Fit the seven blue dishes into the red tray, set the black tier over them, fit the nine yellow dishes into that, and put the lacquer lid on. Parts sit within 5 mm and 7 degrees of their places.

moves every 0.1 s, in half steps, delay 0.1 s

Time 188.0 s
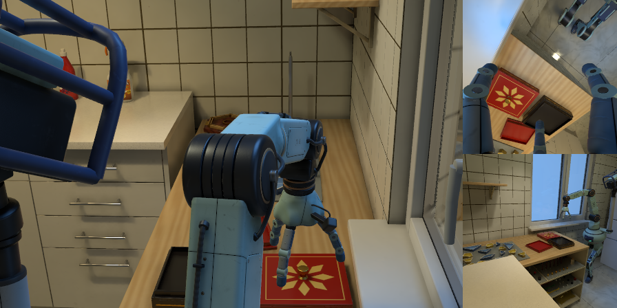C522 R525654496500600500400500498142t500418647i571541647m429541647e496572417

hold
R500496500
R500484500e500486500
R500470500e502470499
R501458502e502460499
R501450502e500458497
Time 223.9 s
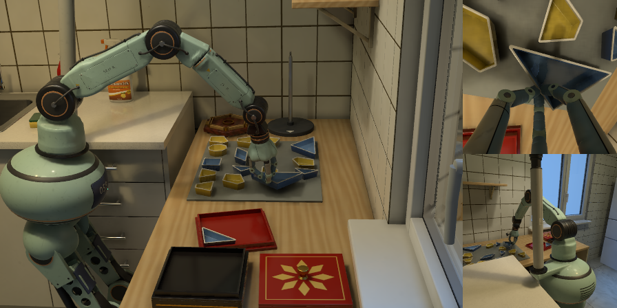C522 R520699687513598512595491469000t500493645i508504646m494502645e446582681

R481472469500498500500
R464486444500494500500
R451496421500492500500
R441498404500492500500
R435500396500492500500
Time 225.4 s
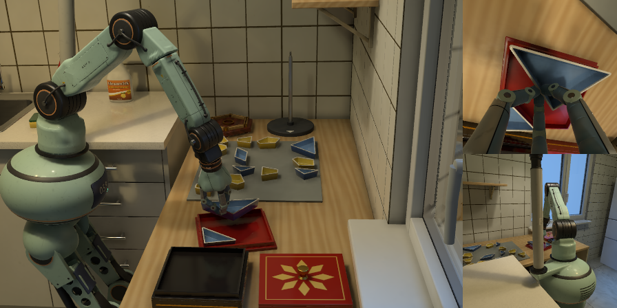C522 R484698631512598514598490485000t500493645i508505646m494502645e430568650

hold
hold
R500500500
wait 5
R498502501503498498500
R498506501505498496500
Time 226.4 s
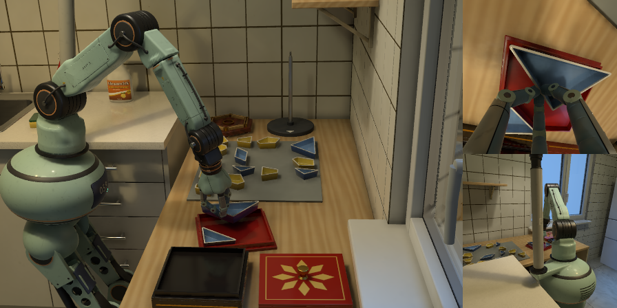C522 R484700631512598514598490485000t500493645i508505646m494502645e431569649

R497508500504498495500
R500508500
R500510500502500499500
R500510500
R500510500
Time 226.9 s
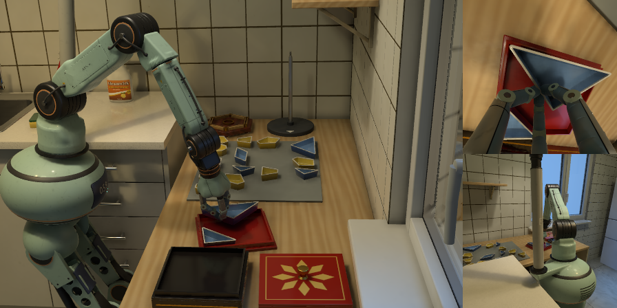C522 R483702631515598516598488486000t500493645i508505646m494502645e431571648

R500510500
R500510500
R500510500
R500508500
hold
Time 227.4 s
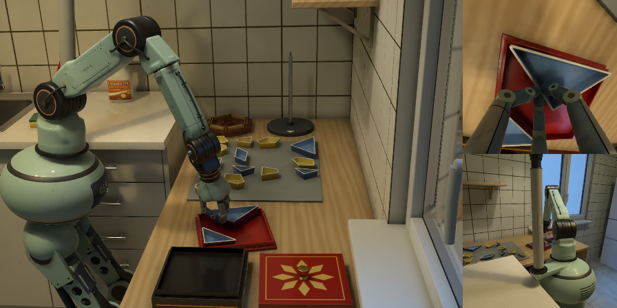C522 R483705631515598516598488486000t500493645i508505646m494502645e432573647

hold
Rt500515491i478488484m520490484
Rt500505498i492495496m507496496
Rt500499500i501500500m499500500
Rt500497500i503501500m497501500
Rt500495499i504502499m496502499
Rt500493500i504503499m494505500
Rt500492501m494505501
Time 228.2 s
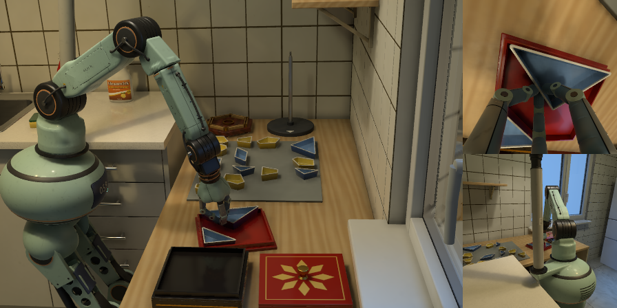C522 R483705631515598516598487486008t500488645i512506646m491503645e432573647

Rt500496501
Rt500499501i501501501m498502501
hold
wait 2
R500494500
R500484500
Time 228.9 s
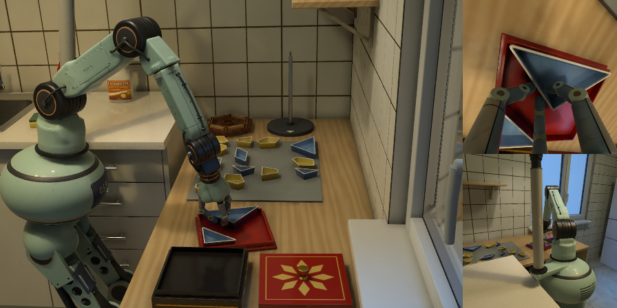C522 R483705631515598516598487486018t500483646i515509647m486508647e432573647

R501468502
R502458503
R514462517500502500500
R528474536500506500500
R555486564500512500500
